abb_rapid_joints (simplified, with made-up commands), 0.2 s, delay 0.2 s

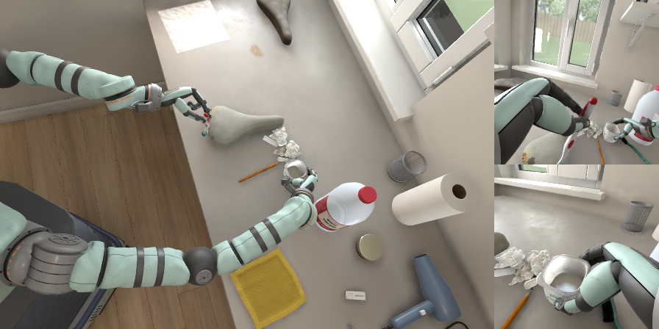R joints 44 66 12 47 98 -65 32, 645 -630 42, 40 50 -77, 78 -63 0, 54, tips 12 7 104, 17 74 105, 3 74 105. L joints 117 9 -68 65 -144 36 -79, 572 -333 256, -9 -87 -48, -96 20 -19, 0, tips 13 -31 104, 13 -48 106, 5 -38 53. Torso joints 94. Camera 226 -503 975, 37 3 -93, 44 -88 15
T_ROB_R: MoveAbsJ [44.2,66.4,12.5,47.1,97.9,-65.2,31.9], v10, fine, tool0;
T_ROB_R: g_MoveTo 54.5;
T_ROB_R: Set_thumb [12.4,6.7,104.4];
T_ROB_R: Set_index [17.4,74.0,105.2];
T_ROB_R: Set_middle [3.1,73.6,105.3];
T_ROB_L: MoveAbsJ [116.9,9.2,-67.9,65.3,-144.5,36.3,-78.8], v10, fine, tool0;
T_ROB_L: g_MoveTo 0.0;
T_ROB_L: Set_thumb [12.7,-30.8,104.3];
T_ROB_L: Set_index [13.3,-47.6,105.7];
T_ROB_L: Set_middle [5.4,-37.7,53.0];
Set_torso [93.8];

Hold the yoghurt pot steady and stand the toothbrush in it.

T_ROB_R: MoveAbsJ [44.2,66.5,12.5,47.2,98.0,-65.4,32.1], v10, fine, tool0;
T_ROB_R: g_MoveTo 39.1;
T_ROB_R: Set_thumb [13.4,12.1,104.4];
T_ROB_R: Set_index [17.4,70.7,105.4];
T_ROB_R: Set_middle [3.1,71.4,105.2];
T_ROB_L: MoveAbsJ [116.9,9.2,-67.9,65.4,-144.5,36.3,-78.8], v10, fine, tool0;
T_ROB_L: Set_thumb [14.8,-49.5,96.7];
T_ROB_L: Set_index [17.0,-28.5,97.2];
T_ROB_L: Set_middle [5.3,-37.7,52.8];
